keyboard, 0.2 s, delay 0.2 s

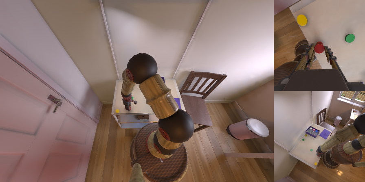R -81 880 399, 0 100 0, 35 0 94, 38. Base. Camera 950, 0 82 57, 100 0 0

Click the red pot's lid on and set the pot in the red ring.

> f5 q2 x37
